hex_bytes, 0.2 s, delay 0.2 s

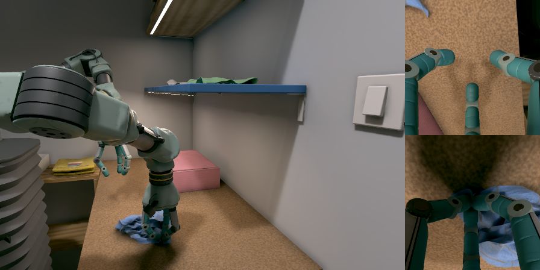R -103 374 606, 0 100 1, -79 -1 61, 2, tips 0 -10 142, 8 3 142, -8 2 143. L -287 266 817, 10 99 -12, -84 2 -55, 48, tips 0 32 146, 28 -16 147, -28 -16 147. Base. Camera 385, 0 17 99, 100 -1 0

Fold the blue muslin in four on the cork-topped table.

8298457178037EE7F2F138008008007F27F77F98008008007F78047F9800800800A86800800800800800800800800800800800800
